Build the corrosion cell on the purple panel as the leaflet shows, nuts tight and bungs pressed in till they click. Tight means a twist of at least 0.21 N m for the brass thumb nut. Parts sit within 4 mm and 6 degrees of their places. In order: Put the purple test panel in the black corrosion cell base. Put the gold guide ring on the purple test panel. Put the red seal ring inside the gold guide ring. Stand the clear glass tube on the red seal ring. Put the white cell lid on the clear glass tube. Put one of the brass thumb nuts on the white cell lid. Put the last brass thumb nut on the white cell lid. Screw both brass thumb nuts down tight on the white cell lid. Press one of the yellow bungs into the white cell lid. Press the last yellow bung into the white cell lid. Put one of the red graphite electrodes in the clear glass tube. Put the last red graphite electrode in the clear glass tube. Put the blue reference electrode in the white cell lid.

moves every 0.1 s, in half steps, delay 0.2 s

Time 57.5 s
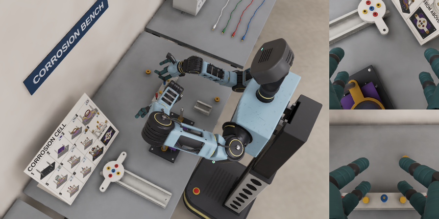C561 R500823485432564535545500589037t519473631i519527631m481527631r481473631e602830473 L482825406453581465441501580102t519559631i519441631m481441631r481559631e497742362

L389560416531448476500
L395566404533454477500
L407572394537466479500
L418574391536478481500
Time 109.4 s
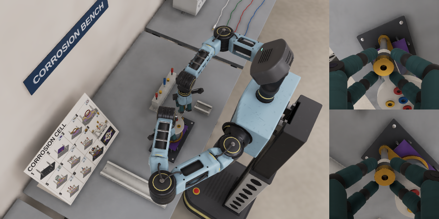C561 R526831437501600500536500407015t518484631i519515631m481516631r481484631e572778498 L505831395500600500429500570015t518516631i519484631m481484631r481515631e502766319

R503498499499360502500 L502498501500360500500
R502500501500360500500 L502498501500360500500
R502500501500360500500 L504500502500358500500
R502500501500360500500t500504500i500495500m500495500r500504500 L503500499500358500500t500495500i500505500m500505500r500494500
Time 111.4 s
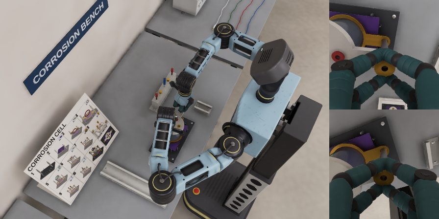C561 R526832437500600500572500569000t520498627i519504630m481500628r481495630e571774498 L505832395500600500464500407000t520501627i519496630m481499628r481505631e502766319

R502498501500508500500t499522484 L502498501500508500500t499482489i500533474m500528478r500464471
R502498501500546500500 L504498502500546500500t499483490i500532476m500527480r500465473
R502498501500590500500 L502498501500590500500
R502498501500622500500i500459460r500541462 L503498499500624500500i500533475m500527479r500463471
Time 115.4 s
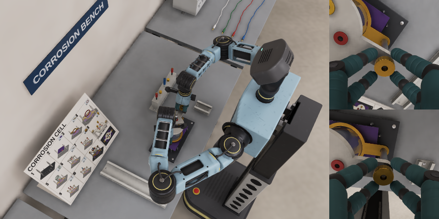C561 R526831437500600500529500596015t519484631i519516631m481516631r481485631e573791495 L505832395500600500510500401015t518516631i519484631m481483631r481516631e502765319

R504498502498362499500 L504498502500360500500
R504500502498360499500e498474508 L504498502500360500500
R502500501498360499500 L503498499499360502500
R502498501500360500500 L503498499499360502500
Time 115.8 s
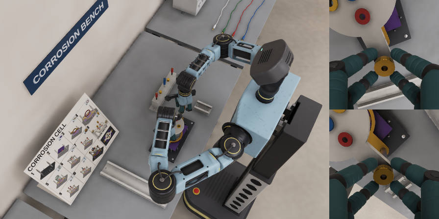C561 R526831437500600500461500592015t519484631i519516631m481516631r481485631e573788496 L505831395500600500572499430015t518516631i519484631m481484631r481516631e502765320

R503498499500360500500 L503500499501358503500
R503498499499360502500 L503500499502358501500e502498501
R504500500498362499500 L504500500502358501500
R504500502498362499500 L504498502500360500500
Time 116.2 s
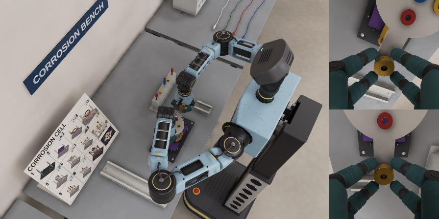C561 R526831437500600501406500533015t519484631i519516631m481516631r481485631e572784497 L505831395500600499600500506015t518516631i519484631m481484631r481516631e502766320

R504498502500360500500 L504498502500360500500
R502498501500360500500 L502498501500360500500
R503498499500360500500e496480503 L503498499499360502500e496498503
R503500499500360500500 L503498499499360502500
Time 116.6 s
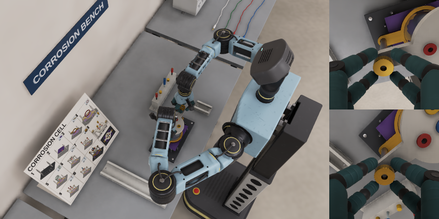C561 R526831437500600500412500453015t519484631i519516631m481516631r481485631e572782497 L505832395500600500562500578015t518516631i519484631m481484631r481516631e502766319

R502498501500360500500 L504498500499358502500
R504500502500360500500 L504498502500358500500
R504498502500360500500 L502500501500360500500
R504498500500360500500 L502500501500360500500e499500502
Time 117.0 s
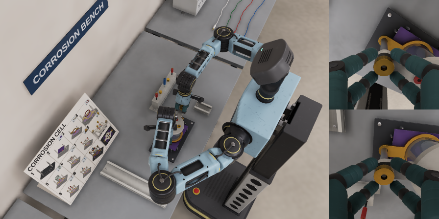C561 R526831436500600500475500403015t519484631i519516631m481516631r481485631e572779498 L505831395500600500484500599015t518516631i519484631m481484631r481516631e502766319

R503498499500360500500 L503500499500360500500
R503500499500360500500 L504498500500358500500
R502500501500362500500 L504498500500358500500e500500504
R504498502500362500500e499488502 L502498501499360502500
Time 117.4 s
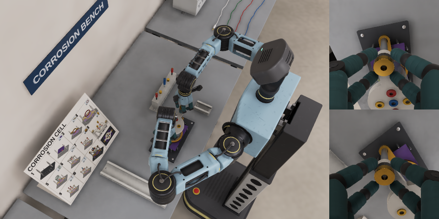C561 R526831437500600500555500416015t519484631i519516631m481516631r481485631e572777498 L505832395500600500416500554015t518516631i519484631m481484631r481516631e502766319

R504498502500360500500 L502498501499360502500
R504498502500360500500 L502498501500360500500
R503500499500360500500t500505500i500495500m500494500r500505500 L504498502500360500500t500494500i500506500m500506500r500494500
R503500499499360502500e498486499 L504500500500358500500e501496503
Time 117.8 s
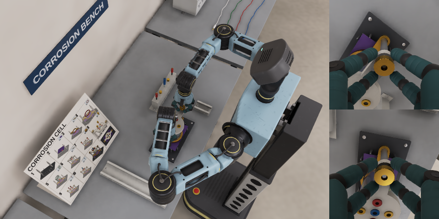C561 R526831437501600500599500484015t519484631i519516631m481516631r481485631e572775498 L505831395500600500403500474015t518516631i519484631m481484631r481516631e502766319

R503498499499384502500t500505500i500495500 L502500501500384500500t500494500i500506500m500506500r500494500
R504498502500428500500t500506500i500495500m500494500r500505500 L502498501500428500500t500494500i500506500m500506500r500494500
Rt500506500i500495500m500494500r500505500 Lt500494500i500506500m500506500r500494500
Rt500506500i500495500m500494500r500505500 Lt500498499i500502499m500502499r500498499
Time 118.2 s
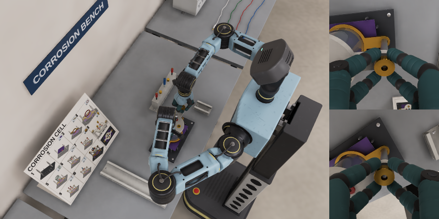C561 R526831436500600500580500560006t519489631i519512631m481511631r481489631e571773498 L505832395500600500452500412005t518510632i519489631m481489631r481511632e502766320

Ri500495500r500500499 Lt500488494i500517492m500517492r500483492
Rt500513493i500482490m500481489r500518490 Lt500480488i500529482m500529482r500472482
Rt500523484i500466475m500465473r500535475 Lt500476484i500534475m500534475r500466475
Rt500531475i500458460m500458459r500544461
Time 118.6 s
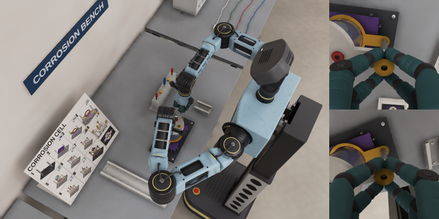C561 R526831437501600501571499570000t519493632i519508632m481508632r481491632e571773498 L505831395500600499464500407000t518508632i519492632m481492632r481508632e502766320

R502498501t499529477m500460461r500542462 Lt499479487i500530477r500470477
Ri500460462m500463464 L504496502t499478486i500532474m500532474r500469475
Rt499526480r500541462 Lt499476483i500536469m500536469r500465470
Rm500464465 Lt499480488i500531477m500531477r500471478
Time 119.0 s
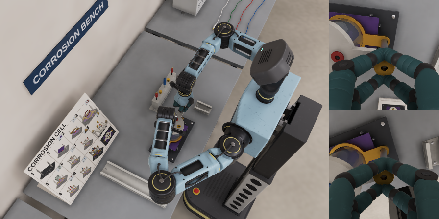C561 R526832437501600501572499570000t520499628i519505630m481500628r481494630e571773498 L505832395500600500464500407000t520503629i519496630m481497630r481503629e502766320

Rt499523482 Lt498477485i500535472m500534472r500467473
Rt499523483r500542461 Lt498475482i500538466m500537466r500464468
Lt498473479i500540461m500540461r500462463
R502498501499508502500 L504498502502508501500
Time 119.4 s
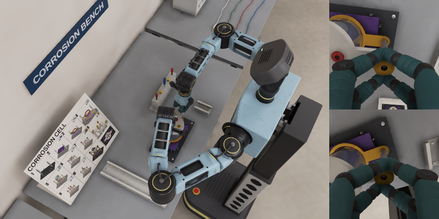C561 R526832436501600500572499570000t520501627i519506631m481500628r481493631e571773498 L505832395500600499464500407000t520502629i519496630m481497630r481502629e502766320

R502498501499546502500i500458460r500543460 L504498502500546500500
R502498501500590500500 L504498502500590500500t499473480
R502498501500624500500 L504498505500624500500
R501498503500638500500m500466467 L504498505500638500500t499476482
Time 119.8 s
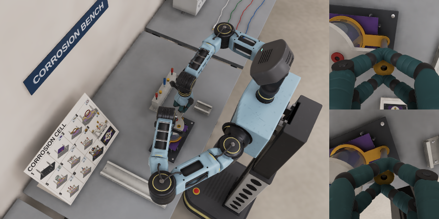C561 R526832436500600500576500565000t520501627i519507631m481500628r481492631e571773498 L505832395500600500457500410000t520502628i519495631m481496630r481502629e502766319

R503496504500642500500 L505498503500642500500t498476482e499496506
R503496504500642500500i500456459 L504498502500642500500i500542460
R503498504500642500500r500543459e502506501 L504498502500642500500
R504498502500642500500 L505498503500642500500
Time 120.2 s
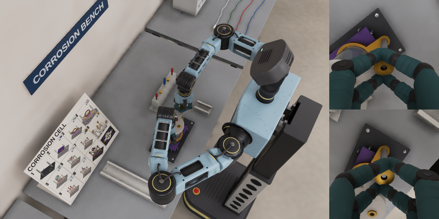C561 R526832436501600500600499495000t520501626i519508632m481498627r481493632e572775498 L505832395500600500407500463000t520500627i519495631m481496631r481503629e502766320

R504498502500642500500 L505498503500642500500i500543459
R504496502500642500500 L504498502500642500500e500496500
R503496504502640501500 L504498500500642500500
R504498502502640501500r500545458 L504498500500640500500i500544458
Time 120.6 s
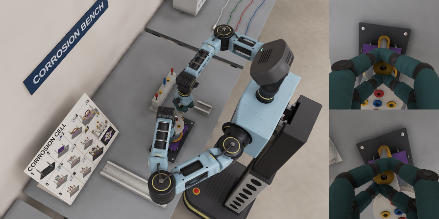C561 R526832436501600500571499430000t520501626i519508632m481498627r481492632e572777498 L505832395501600500406501535000t520500627i519494632m481496631r481502629e502766320

R504498502500640500500e499508497 L504498500500640500500r500462464
R504496502500640500500 L504498500500640500500
R504496502500640500500 L503496499502642501500e503496499
R504496502500640500500 L503498499502642501500m500542459
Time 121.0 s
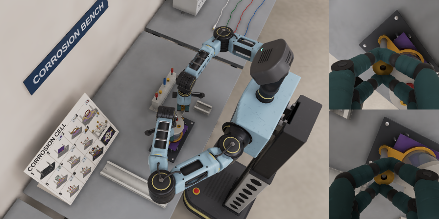C561 R526832436500600500486500401000t520501626i519508632m481498627r481491632e572779498 L505832395501600499473501596000t520500627i519493632m481495631r481502629e502766320

R504498502500642500500 L502498501500642500500
R504498502500642500500 L502496501500640500500r500463465
R504498502500640500500e501510498 L500496500500640500500e499494502
R504498502502640501500 L500498500500640500500
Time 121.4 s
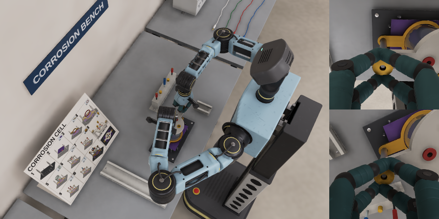C561 R526832437501600500418500443000t520501626i519508632m481498627r481491632e572781497 L505832395500600500553500584000t520500627i519493632m481495631r481501628e502766320

R504496502502640501500 L499496502500642500500
R504496500502640501500 L501496503500642500500r500463465
R504498500500640500500 L501496503500642500500
R503498499500640500500 L500496504500640500500e499496502
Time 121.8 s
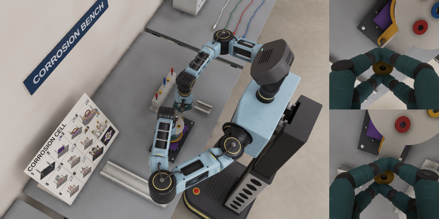C561 R526832437500600500403500523000t520501626i519508632m481498627r481491632e572783497 L505832395500600500598500517000t520500627i519493632m481494632r481501628e502765320

R502498501499640502500e503518495 L500496504500640500500
R502496501502640501500m500467468r500545459 L500496504500640500500t499476483i500544459m500543459r500464466
R502496501502640501500t499515490i500465472m500475480r500536471 L502496505500642500500t499484490i500535472m500535472r500472478
R502498501500632500500t499498500i500486491m500497497r500515490 L502496505500634500500t499501500i500513491m500513491r500494495
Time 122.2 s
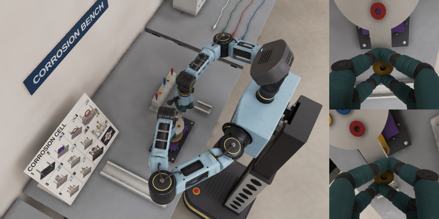C561 R526832437501600500451500587000t520501626i519508632m481498627r481491632e573787496 L505832394500600500579500439000t520500627i519493632m481493632r481501628e502765320

R502498501499594502500t499485504i500505499m500515504r500496498 L502496505500594500500t499514504i500494498m500494498r500512502
R502498501499550502500t499483505i500509500m500517504r500494499 L504496505500550500500t499515504i500492499m500492499r500513503
Rt499485505m500516505 Lr500511502
Rt499492502i500508501m500512503 Lt499506502m500494501r500508502
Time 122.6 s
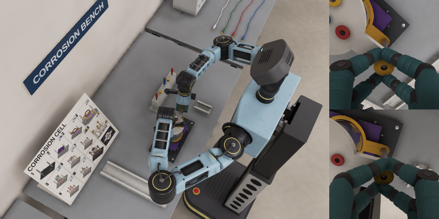C561 R526832437501600500524500597000t519498627i519506630m481501627r481490631e574791495 L505832395500600500515500401000t520503628i519492631m481493631r481505629e502765320

Rt500498500i500503500m500505501
R504498500i500501500m500501500 Lt499501500r500501500
Rt500501500
R504498502500492500500m500499500 L502498501500492500500
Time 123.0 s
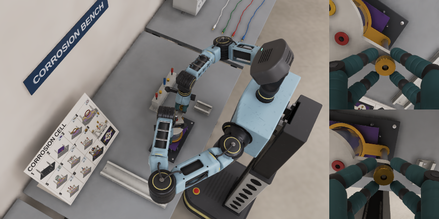C561 R526831437500600500532500595016t518483631i519516631m481517631r481485631e574791495 L505831395500600500507500400015t519516631i519485631m481485631r481516631e502765320

R502498501500454500500e495484504 L502498501500454500500
R502500501500410500500 L502500501500410500500
R503500499500378500500 L503500499499376502500e498494504
R504498500500364500500 L503498499499364502500
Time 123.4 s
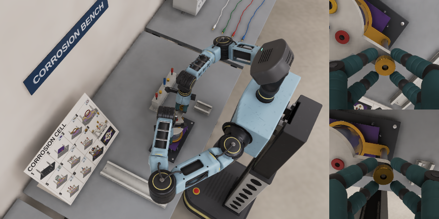C561 R526831437500600500525500597016t518484631i519516631m481516631r481485631e574791495 L505831395500600500514500401015t518516631i519484631m481485631r481516631e502765320

R504498500500362500500 L504498502500360500500
R504498502500360500500 L504498502502360501500
R502498501500360500500 L504498502502358501500
R502498501498360499500 L503498499499360502500
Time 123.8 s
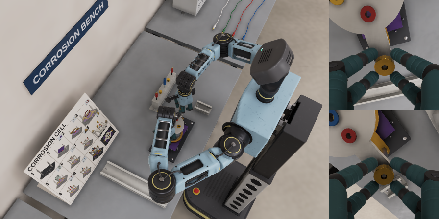C561 R526831437501600500452500588016t518484631i519516631m481516631r481485631e573787496 L505831395500600499579499438015t518516631i519484631m481485631r481516631e502765320

R504500500498360499500e499480506 L503498499500360500500e502498501
R504500502498362499500 L503500499500360500500
R502498501499362502500 L502498501502358501500
R502498501500360500500 L504498502499358502500
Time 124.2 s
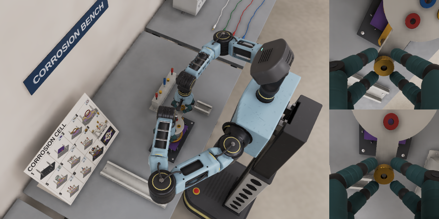C561 R526831437501600500403501523016t518484631i519516631m481516631r481485631e572784497 L505831395500600500599500517015t518516631i519484631m481485631r481516631e502765320

R503498499500360500500 L504498500499358502500
R504500500500360500500 L504500500499360502500e498498504
R504500500498360499500 L503500499500360500500
R502498501498360499500e498482504 L502498501500360500500
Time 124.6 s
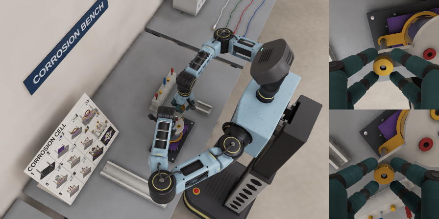C561 R526831437500600500417500444016t518484631i519516631m481516631r481485631e572781497 L505831395500600500553500585015t518516631i519484631m481485631r481516631e502766320

R502498501500360500500 L502498501500360500500
R502498501500362500500 L502498501499360502500
R503498499500362500500 L504498500499358502500e498496504
R503500499500362500500 L504498500500358500500
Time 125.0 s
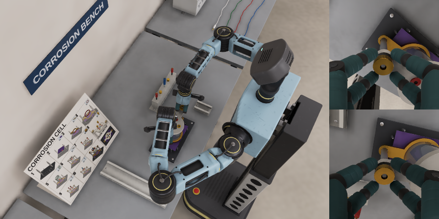C561 R526831437500600500475500403016t518484631i519516631m481516631r481485631e572778498 L505831395500600500484500599015t518516631i519484631m481485631r481516631e502766319

R504500502500360500500 L504500502500358500500
R504500502500360500500 L502500501500360500500
R504498502499360502500 L502500501499360502500
R503498499499360502500 L502498501499360502500e499498502
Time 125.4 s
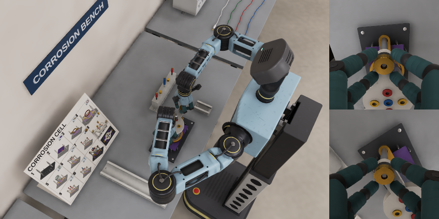C561 R526832437501600500562500422016t518484631i519516631m481516631r481485631e572777498 L505831395500600500411500545015t518516631i519484631m481485631r481516631e502766319

R504498500499360502500e499486502 L504498500500360500500
R504498500500360500500t500506500i500496500m500494500r500505500 L504498500500360500500t500495500i500505500m500505500r500495500
R504498502500360500500 L504498500500358500500
R502498501500368500500t500506500i500496500m500494500r500505500 L502498501500366500500t500495500i500505500m500505500r500495500
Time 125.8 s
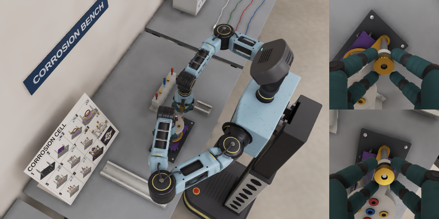C561 R526831437500600500599500483016t518484631i519516631m481516631r481485631e572775498 L505831395500600500403500474015t518516631i519484631m481485631r481516631e502766320

R502500501500406500500t500506500i500496501m500494500r500505500 L502500501502406501500t500499500i500505500m500505500r500495500
Rt500506500i500496501m500494500r500505500 L502500501500450500500t500501500i500505500m500505500r500495500
Ri500495500m500494500r500505500 Li500505500m500505500r500495500
Ri500494500r500500499 Li500505500m500505500r500495500
